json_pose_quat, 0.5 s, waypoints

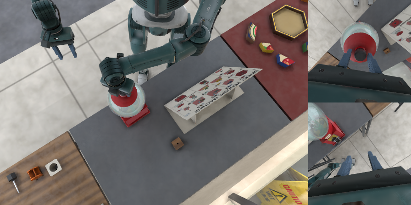R 365 -359 327, 33 8 -94, 26 -96 1, 49. L 504 -102 343, 1 1 -100, 25 97 2, 47. Base. Camera 734 52 1145, -24 -3 -97, -11 99 0
{"right": {"position": [0.365, -0.359, 0.327], "rotation": [0.019, -0.976, -0.132, -0.172], "gripper": 0.049}, "left": {"position": [0.504, -0.102, 0.343], "rotation": [0.006, 0.128, 0.992, 0.007], "gripper": 0.047}, "base": [0.000, 0.000, 0.000]}

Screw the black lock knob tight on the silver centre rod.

{"left": {"position": [0.505, -0.102, 0.374], "rotation": [0.006, 0.128, 0.992, 0.008], "gripper": 0.048}}
